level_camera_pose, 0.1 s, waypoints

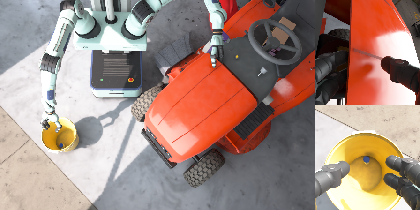R -637 1747 464, -14 89 -44, -95 0 31, 54, tips 0 -39 177, 15 37 178, -15 38 178. L 490 1211 768, 7 58 -81, -60 -63 -50, 44, tips 0 32 177, 15 -37 180, -15 -31 178. Camera 2180, 9 93 36, 100 -10 0
R341937366486589456405500531054t500500500i500500500m500500500 L622803442507558419440437450044t500500500i500500500m500500500

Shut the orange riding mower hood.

R341937366486589457405500531055t500501500i500501500 L628800447510556418440438450033i500521493m500501500
